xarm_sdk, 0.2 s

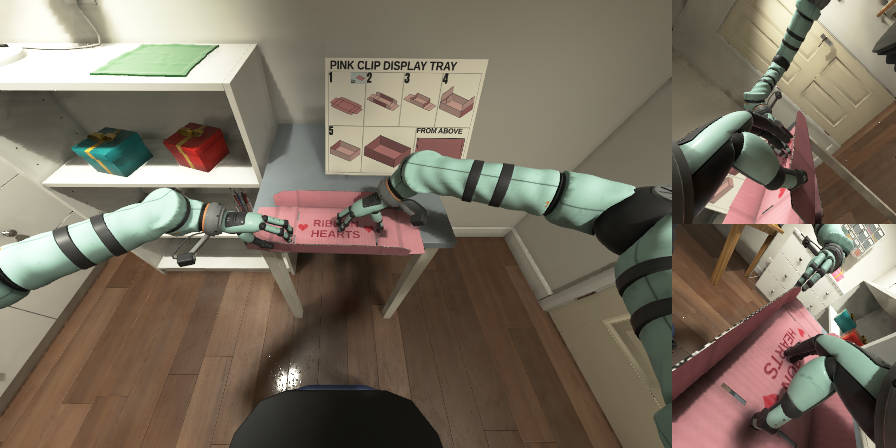R 529 -60 812, 1 2 -100, 5 100 2, 81, tips 13 -6 103, 18 89 104, 3 89 105. L 464 127 855, 4 -54 -84, -6 84 -54, 40, tips 13 -14 105, 18 -66 105, 4 -67 105. Base. Head 0 39. Camera 198 1 1265, 61 0 -79, 0 -100 0
right.set_servo_cartesian([529.3, -59.7, 812.4, 178.8, 0.3, 177.2])
right.set_gripper_position(850)
right.move_thumb(12.8, -6.4, 102.8)
right.move_index(18.1, 89.1, 104.3)
right.move_middle(3.1, 89.1, 105.1)
left.set_servo_cartesian([463.9, 126.8, 855.1, -147.2, 0.0, -175.9])
left.set_gripper_position(426)
left.move_thumb(13.0, -13.6, 104.6)
left.move_index(17.7, -66.1, 105.3)
left.move_middle(3.6, -67.1, 105.4)
base.move(0.0, 0.0, 0.0)
head.move(0.1, 39.0)

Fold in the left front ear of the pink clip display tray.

right.set_servo_cartesian([528.5, -60.8, 804.7, 180.1, -0.1, 177.2])
right.move_thumb(12.6, -6.1, 102.8)
right.move_index(18.1, 89.2, 104.3)
right.move_middle(3.6, 86.5, 106.4)
left.set_servo_cartesian([489.4, 117.8, 855.2, -144.3, 0.2, -175.4])
left.set_gripper_position(431)
left.move_thumb(13.1, -11.8, 104.6)
left.move_index(17.7, -66.9, 105.3)
left.move_middle(3.6, -65.8, 104.9)
base.move(-0.2, 0.1, 0.0)
